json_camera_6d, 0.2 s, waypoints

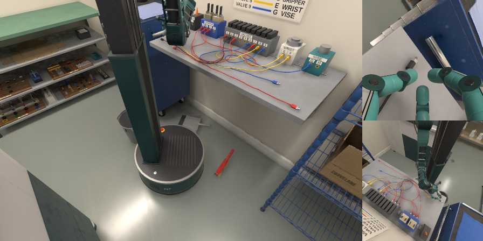R -101 -568 1163, -44 -4 90, 51 -83 21, 17, tips 0 -17 152, 15 9 153, -14 8 152. Base. Camera 1391, -3 -69 -72
{"arm": {"position": [-0.101, -0.568, 1.163], "rotation": [-0.735, -0.554, -0.391, 0.513, -0.831, 0.213], "gripper": 0.017, "thumb": [0.000, -0.017, 0.152], "index": [0.015, 0.009, 0.153], "middle": [-0.014, 0.008, 0.152]}, "base": [0.000, 0.000, 0.000]}

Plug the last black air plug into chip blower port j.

{"arm": {"position": [-0.108, -0.557, 1.179], "rotation": [-0.739, -0.536, -0.408, 0.479, -0.844, 0.242], "gripper": 0.017, "thumb": [0.000, -0.017, 0.152], "index": [0.016, 0.009, 0.153], "middle": [-0.015, 0.009, 0.153]}, "base": [0.000, 0.000, 0.000]}
